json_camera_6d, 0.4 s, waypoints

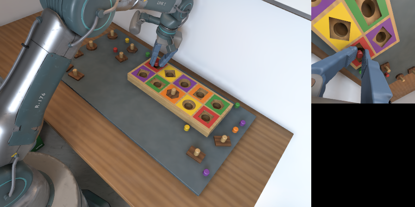R -5 -163 900, -29 59 75, -96 -20 -22, 17. Base. Camera 659, 9 -62 -78
{"arm": {"position": [-0.005, -0.163, 0.900], "rotation": [-0.016, 0.780, -0.626, -0.956, -0.195, -0.219], "gripper": 0.017}, "base": [0.000, 0.000, 0.000]}

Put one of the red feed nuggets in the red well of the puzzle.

{"arm": {"position": [-0.005, -0.163, 0.900], "rotation": [-0.016, 0.780, -0.626, -0.956, -0.195, -0.219], "gripper": 0.020}, "base": [0.000, 0.000, 0.000]}
